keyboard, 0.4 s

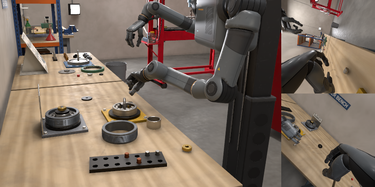R -31 225 1639, 0 100 1, -89 0 -47, 17, tips 17 30 124, 25 63 125, 6 63 125, -13 40 67. L -58 420 1367, -65 76 5, 17 21 -96, 19, tips 17 -22 108, 26 -71 109, 6 -44 75, -13 -40 66. Camera 492, 0 30 95, 100 0 0

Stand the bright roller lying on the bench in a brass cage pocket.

R> x1 L> d1 f25 w6 q7 j4
